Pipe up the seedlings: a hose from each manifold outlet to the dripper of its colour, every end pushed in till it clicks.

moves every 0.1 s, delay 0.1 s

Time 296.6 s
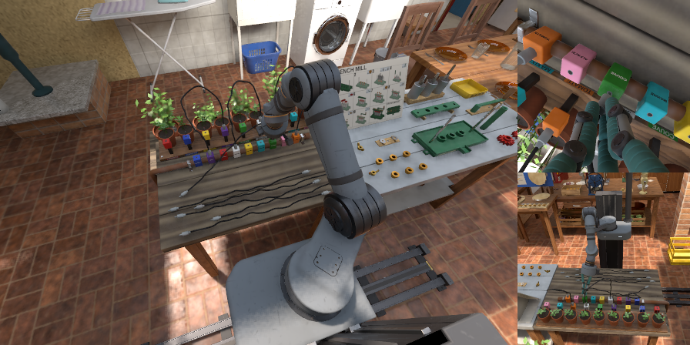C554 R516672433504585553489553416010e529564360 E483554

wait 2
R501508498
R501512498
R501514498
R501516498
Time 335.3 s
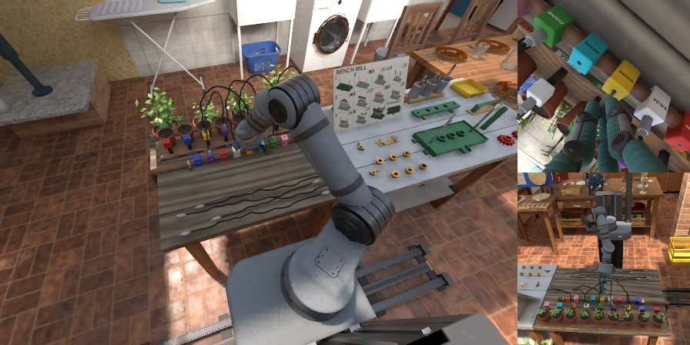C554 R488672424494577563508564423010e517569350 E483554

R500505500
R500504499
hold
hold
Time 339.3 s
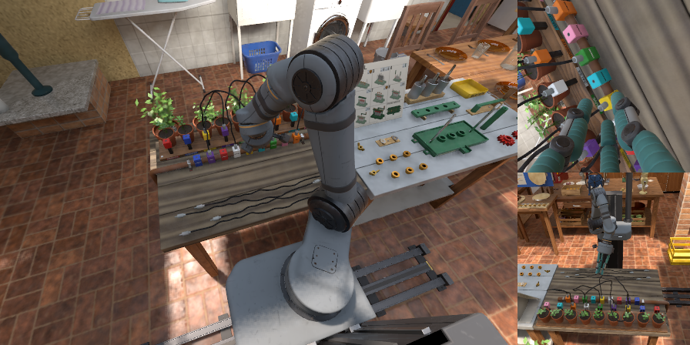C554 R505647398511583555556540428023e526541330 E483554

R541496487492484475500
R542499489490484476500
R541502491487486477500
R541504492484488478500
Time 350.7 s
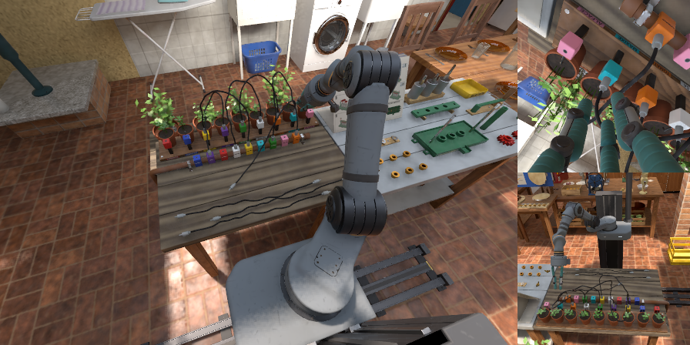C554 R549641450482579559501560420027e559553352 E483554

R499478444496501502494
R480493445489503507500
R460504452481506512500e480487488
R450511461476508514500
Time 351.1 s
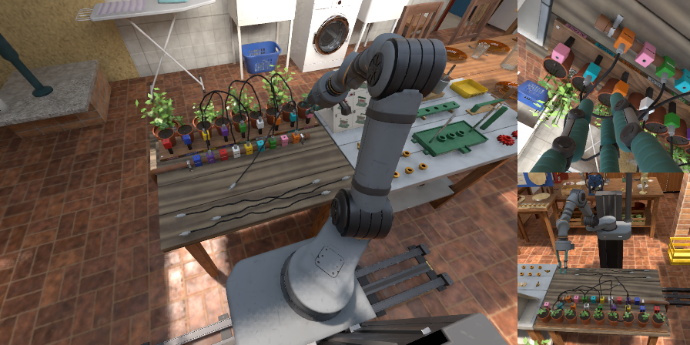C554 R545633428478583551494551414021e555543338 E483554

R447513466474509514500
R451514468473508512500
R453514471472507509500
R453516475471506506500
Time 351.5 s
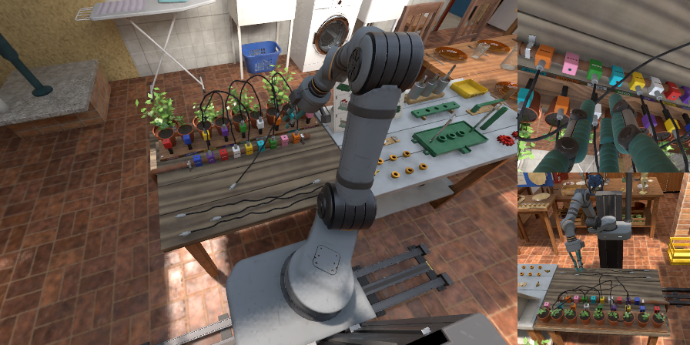C554 R526638414468591526478520404021e549544342 E483554

R454518477470505503500
R456521478470504502500
R457524478470505503500
R458528478471505503500
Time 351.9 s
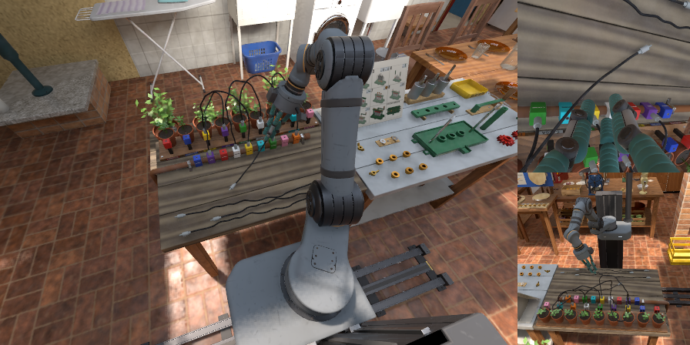C554 R504647402462591483469471410021e536557364 E483554

R459533479471505503500
R461540480471504503500
R465546482473504502500
R473547485477504502500
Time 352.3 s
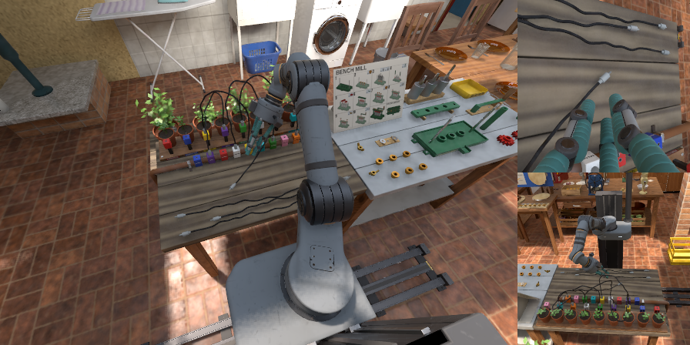C554 R487662394458575449465434433021e525584382 E483554

R481545488483504502500
R489539492491503502500
R494531495
R498518499
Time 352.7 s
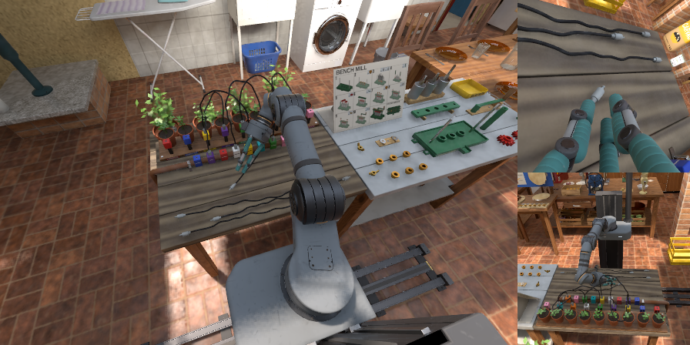C554 R480680388454561435464421451021e522606386 E483554

hold
hold
hold
R500500500
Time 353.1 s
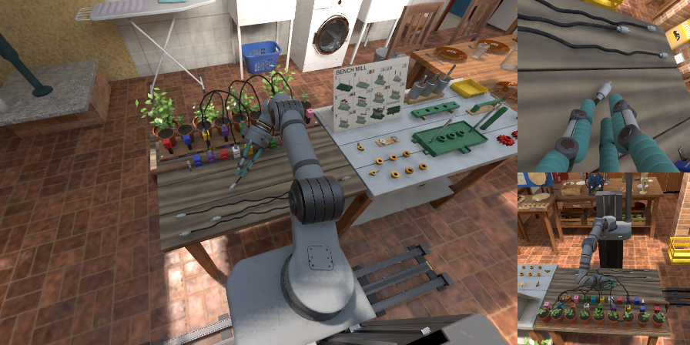C554 R479683389453561436464421450021e522606387 E483554

hold
R497500496500500499500
R493500489500501499500
R491504484501502499500
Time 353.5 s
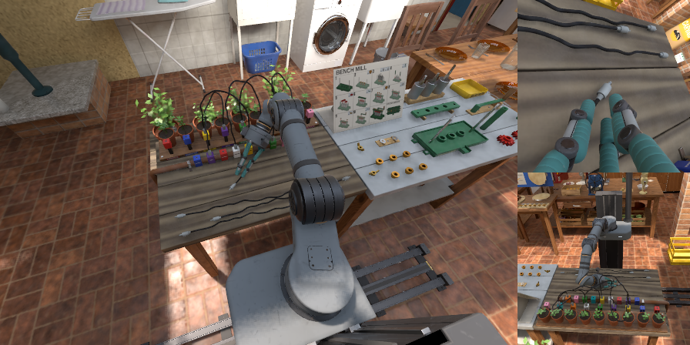C554 R478683387454562436464421450021e521603386 E483554

R491509485501502499500
R493512489
R496513495
R498510497
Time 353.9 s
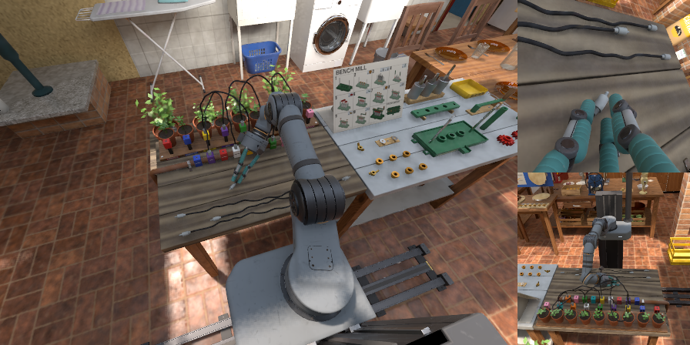C554 R475686382453563438462422450021e519600386 E483554

R498507496
R497504495500500500492
R496503495
R496503496500500500479
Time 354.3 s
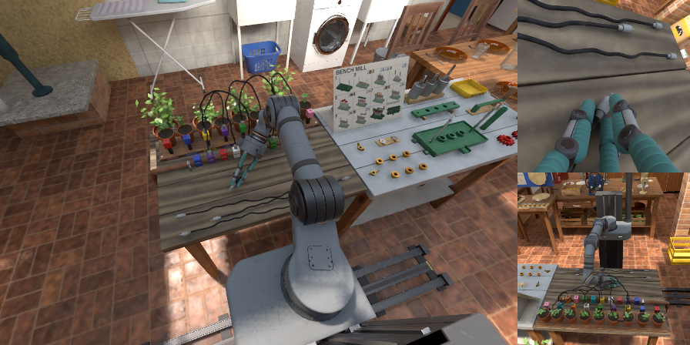C554 R474690380453562438462422450019e518602386 E483554

hold
R500502499
hold
hold
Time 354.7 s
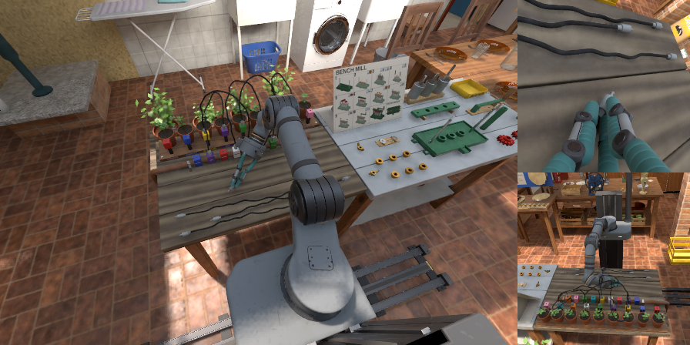C554 R473690379453562438462422450011e517602385 E483554

hold
hold
hold
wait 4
R501487500505497496500
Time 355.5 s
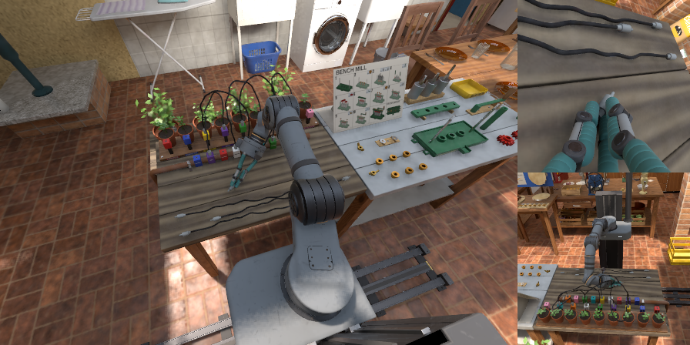C554 R473690379453562438462422451011e517602385 E483554

R502473501510493492500
R505464503515489488500
R509465505518487486500
R513469510519486484500
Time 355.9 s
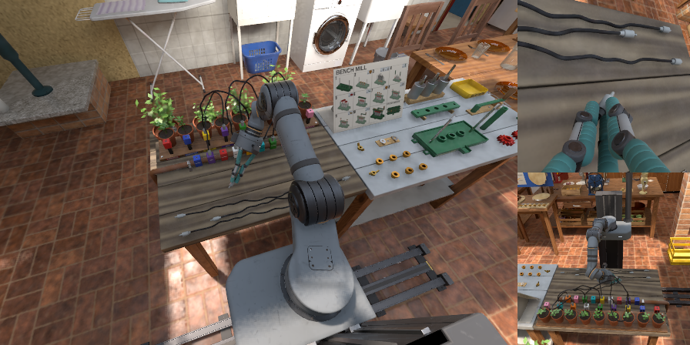C554 R474681380465575444460434437011e513586381 E483554

R516473512519485484500
R519479514520485484500
R521483516520485483500
R522487517520485483500
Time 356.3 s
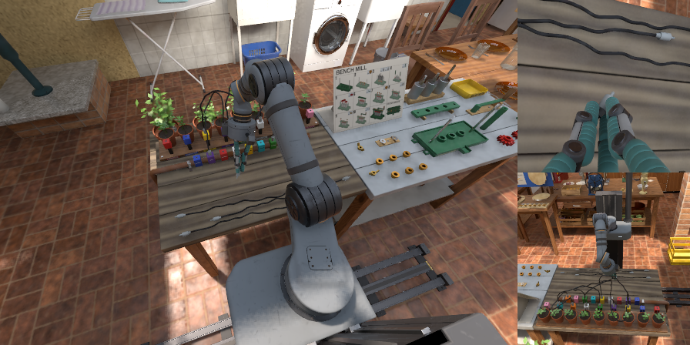C554 R481669385494593465464465414011e506566368 E483554

R521491518520485483500
R522493520521486484500
R522495522521485487500
R522496523521483496500
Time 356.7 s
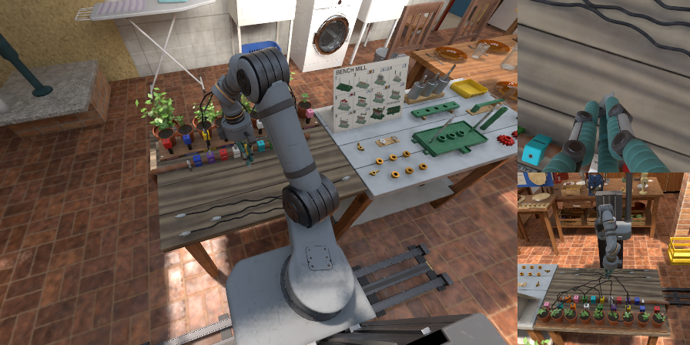C554 R492665393523597500482504402011e501556355 E483554

R522497525520481505500
R522498527519480510500e542487485
R519500528518481510500e544495490
R512502525515483509500
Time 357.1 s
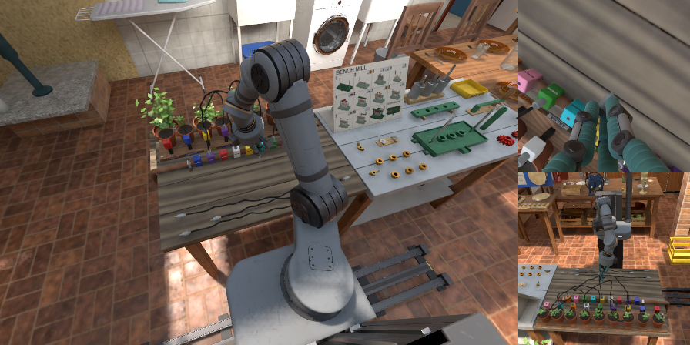C554 R501664405512593534508534406011e516550348 E483554

R506504521511486508500
R505504520510488507500
R504505526511488507500
R502506534512487508500
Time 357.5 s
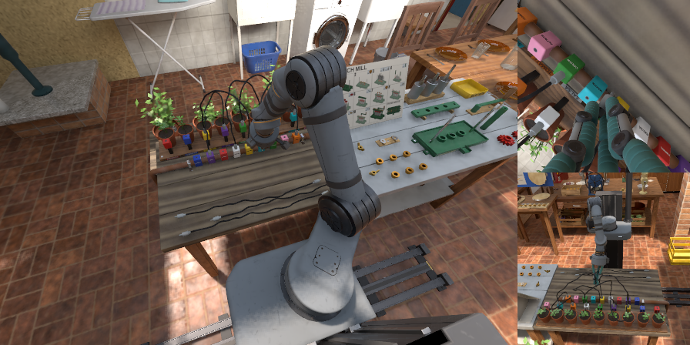C554 R504665413496587549521549415011e527554347 E483554

R499507535510490507500
R496506530
R495503522502499501500
R497501513
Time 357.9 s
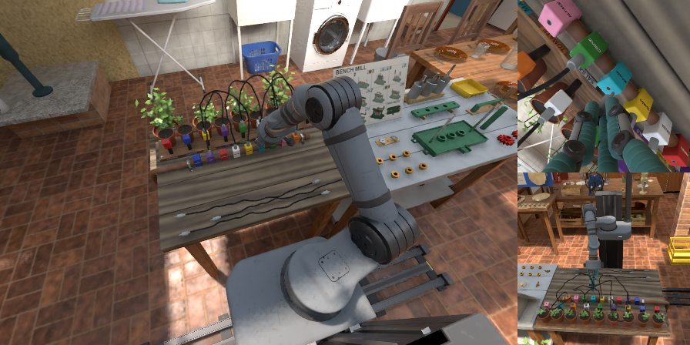C554 R503668427482579558527561425011e536567349 E483554

hold
R502499501501500500500
hold
hold
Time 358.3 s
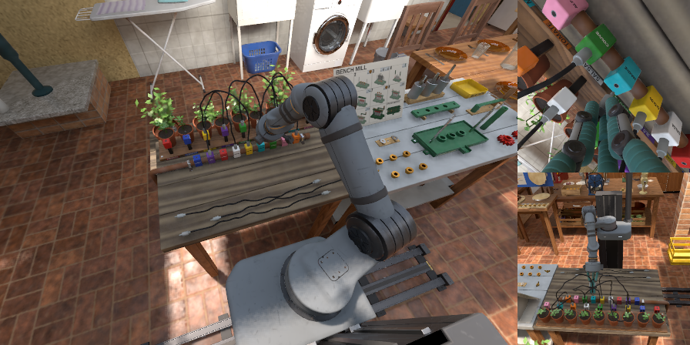C554 R503668429482579559527561426011e536568349 E483554

R499500500
hold
hold
hold
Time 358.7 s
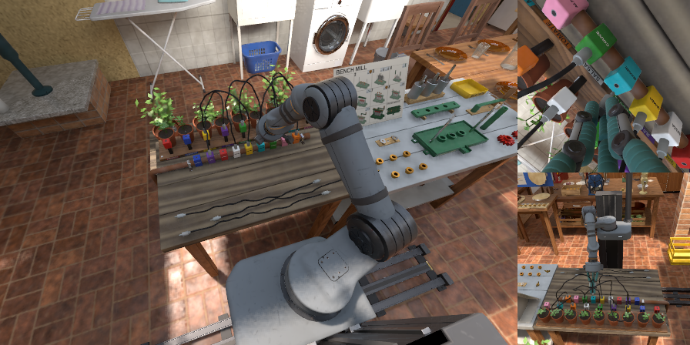C554 R503668428482579559527561426011e536568349 E483554

hold
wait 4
R502505500
R503509499
R501509500
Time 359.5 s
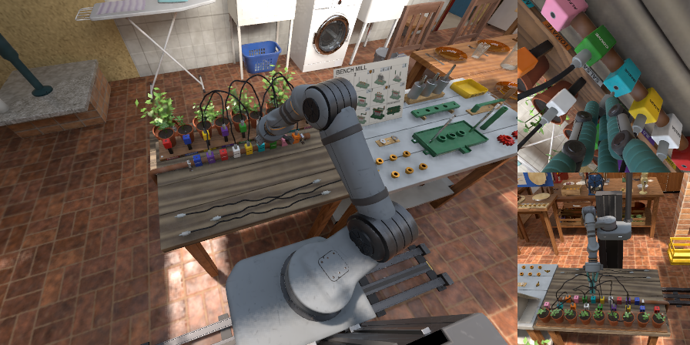C554 R503670428482579559527561426011e536570349 E483554

R499507502
R499506502500500501500
R500506500
hold
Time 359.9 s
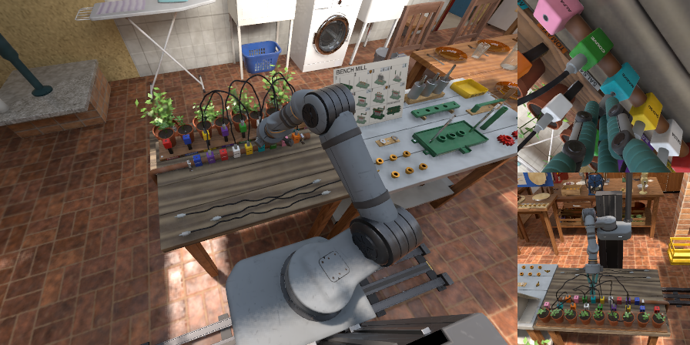C554 R503672429481578559527562426011e537573349 E483554

hold
hold
hold
hold
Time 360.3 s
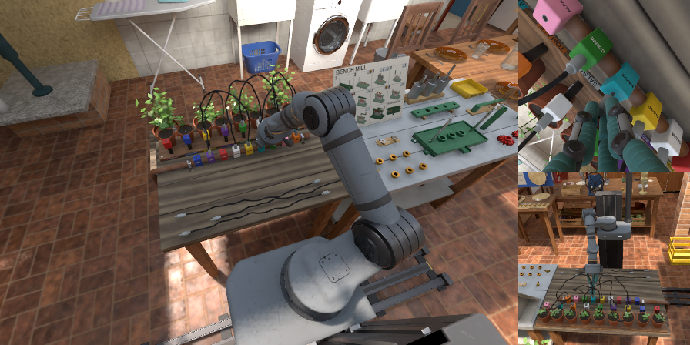C554 R503672429481578559526562426011e537573349 E483554

hold
R501507499
R501511499
R501514498
R502515498499500499500
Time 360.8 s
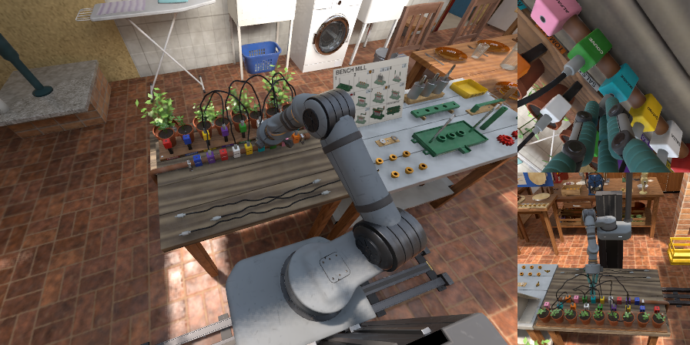C554 R503673429481578560526563427011e537575348 E483554

R502519498
R502522498
R502525498
R502527498
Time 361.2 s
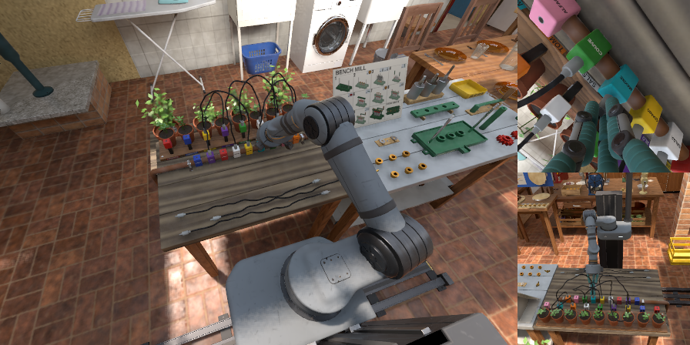C553 R503675430480576562526565428011e537579347 E483554

R502525497
R502523498
R502514498
R501504499
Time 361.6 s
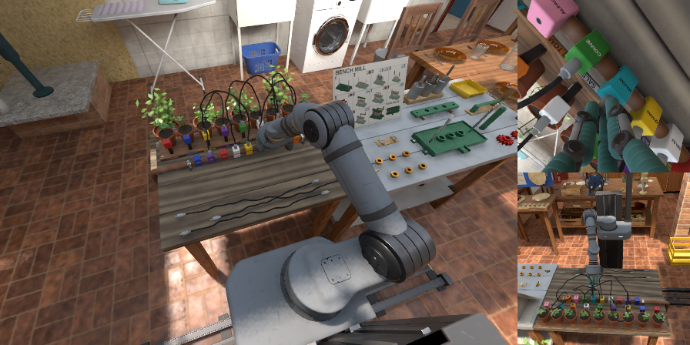C554 R503675430480576562526565428011e537578347 E483554

R501501499
hold
hold
hold
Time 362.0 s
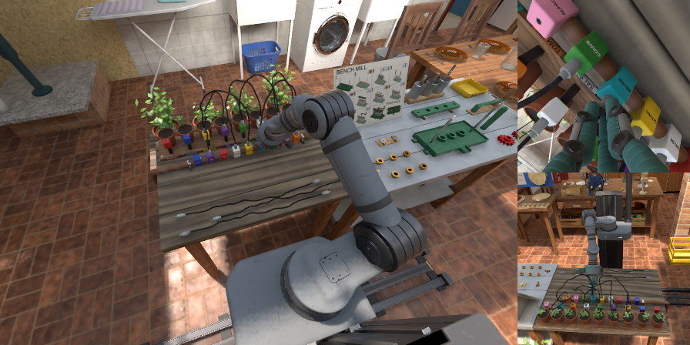C554 R503675429481578559527562426011e537575348 E483554

hold
hold
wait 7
R501500500499500500516
R501499500
